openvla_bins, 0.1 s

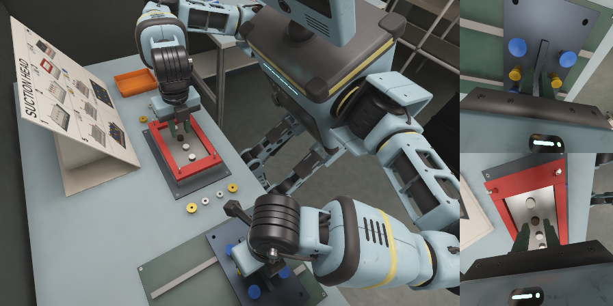R -139 -63 686, -6 60 80, 87 -36 34, 29. L 55 232 521, -5 61 79, 86 -37 35, 12. Base. Camera 589, 6 -61 -79

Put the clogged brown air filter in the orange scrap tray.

128 130 130 128 128 128 67 128 128 128 128 128 128 0 128 128 128
